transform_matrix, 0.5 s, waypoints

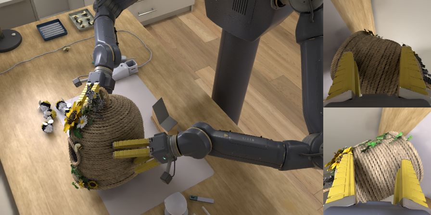R 650 -85 183, 73 59 -33, -44 4 -90, 110. L 675 114 186, 68 -61 -39, 42 -11 90, 110. Camera 1000 628 1089, -45 -49 -75, -74 68 0
right matrix: 0.520 -0.439 0.733 0.650 -0.804 0.037 0.593 -0.085 -0.287 -0.898 -0.334 0.183; gripper: 0.110
left matrix: 0.596 0.421 0.684 0.675 0.782 -0.109 -0.614 0.114 -0.184 0.900 -0.394 0.186; gripper: 0.110

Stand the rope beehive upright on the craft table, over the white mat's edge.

right matrix: 0.512 -0.517 0.686 0.678 -0.784 0.044 0.619 -0.071 -0.350 -0.855 -0.383 0.140
left matrix: 0.561 0.502 0.658 0.698 0.793 -0.099 -0.601 0.108 -0.236 0.859 -0.454 0.141
